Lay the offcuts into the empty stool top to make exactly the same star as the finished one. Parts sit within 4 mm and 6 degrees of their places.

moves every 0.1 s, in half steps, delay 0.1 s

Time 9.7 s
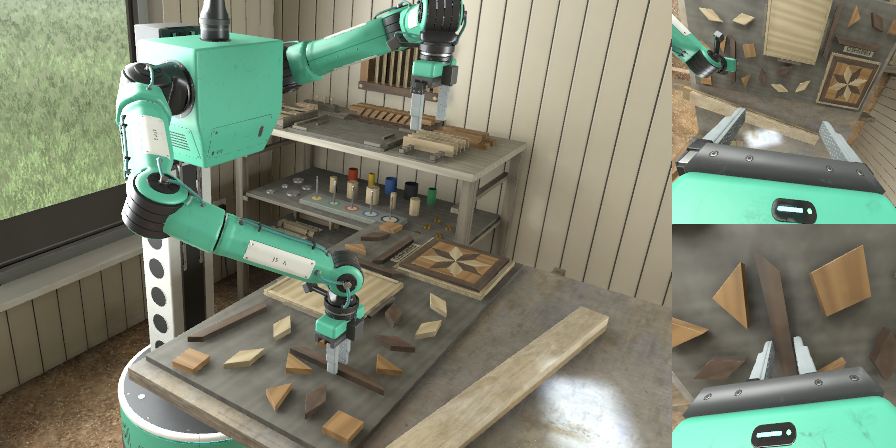C523 R511693511501600500556499583023e423604505 L552575563500600500555500583110e544536655

hold
R499492502 L499504508500502500460
R499472502500500500494e508484496 L499526529500512500460
R501452504500496500500 L500550551500522500460
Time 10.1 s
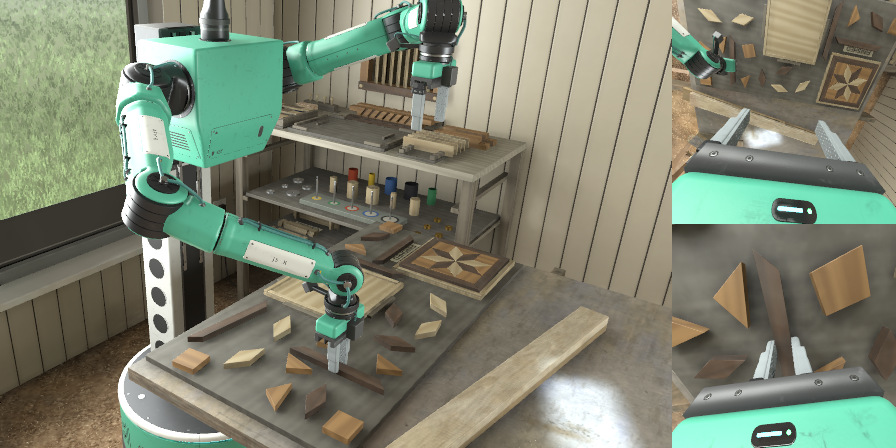C523 R511691511501600500556499583023e423602504 L552578565501600500558499581076e546537657

R504448512500484500500 L504568571500526500460
R504456525499470502500 L502578577500528500500
R511464542499464502500 L501582578500528500500e539540572
R516474558500462500500 L499582578499530502500e533538572
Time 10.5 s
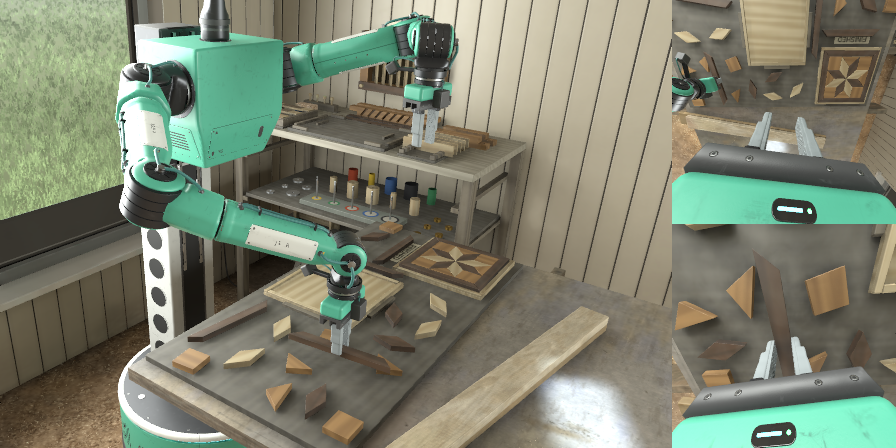C523 R512681515500600500539500592023e424598503 L553594580501600500574499568036e555544673

R519486570500462500500 L499580578499532502500
R520494574500462500500 L501582580500532500500
R522496575500462500500 L501580578500534500500
R521498577500462500500e544500519 L502582577500536500500e516544566
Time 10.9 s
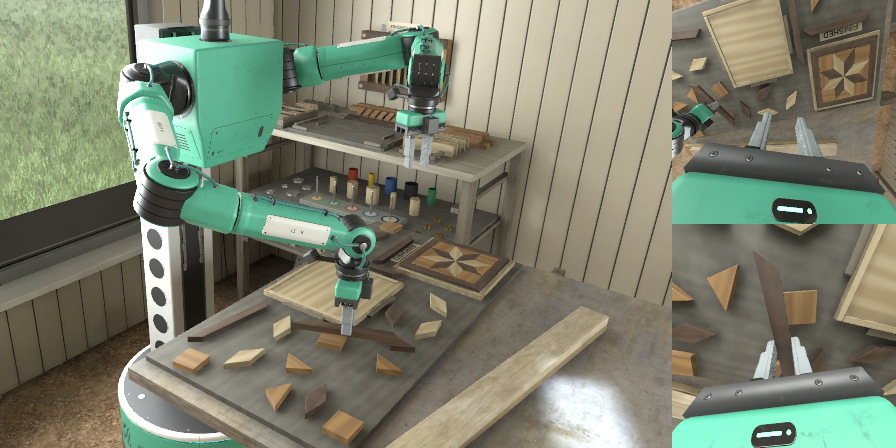C523 R517680530500600500512500599023e430598505 L553612596501600500588500548036e561554689

R521498577500462500500 L499582578500536500500e512542565
R520498574501462498500 L499580578500536500500e508540564
R520498574501460498500 L499582578500538500500
R520496572500462500500 L500582576500538500500
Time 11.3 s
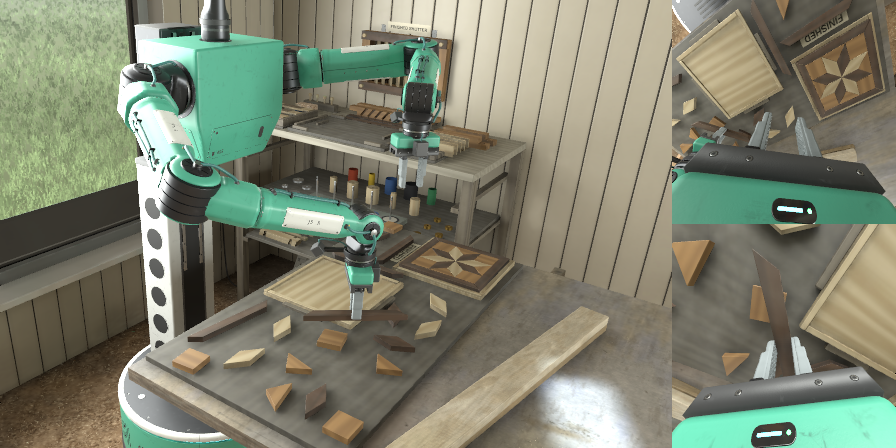C523 R521680546501600500483500599023e439598509 L553630612501600499598499522036e563562704

R522498573500462500500 L500582576500538500500
R520498572500462500500 L501580574500538500500
R520498572500462500500e548504533 L500580576500538500500e491534558
R518498571500462500500e548498533 L500582576500536500500e492530556
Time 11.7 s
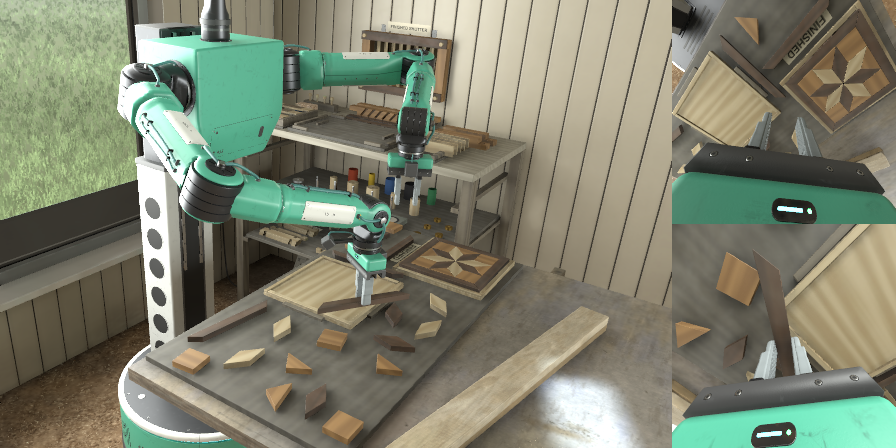C523 R526680562501600500456500590023e449600516 L554648628500600499600500493036e562571719

R519498570500462500500 L500582576500534500500
R517500563500462500500 L499580573500532500500
R514504553500462500500 L499580573501530498500
R511510544501462498500 L499582573501530498500
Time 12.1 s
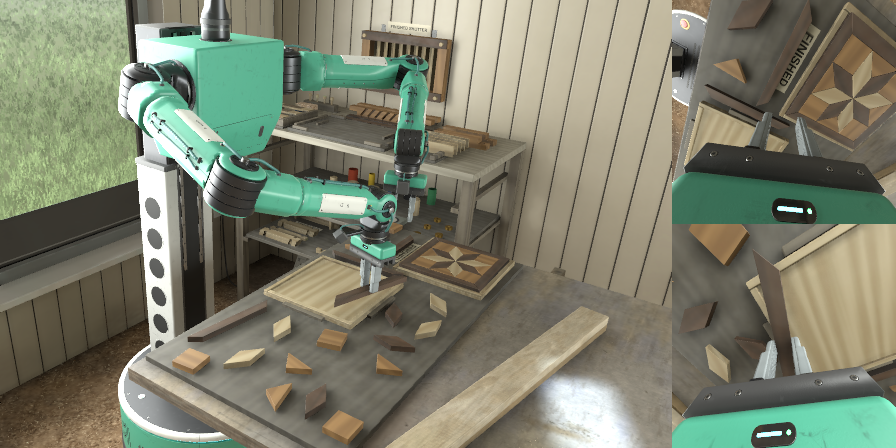C523 R530680576500600500432501574023e457600523 L554667644500600499595499469036e558578731

R506514532501462498500 L500580570500530500500
R503516518500466500500 L499574559500528500500e487518532
R500518506500480500500 L499564542501526498500
R499516502 L499548523501522498500
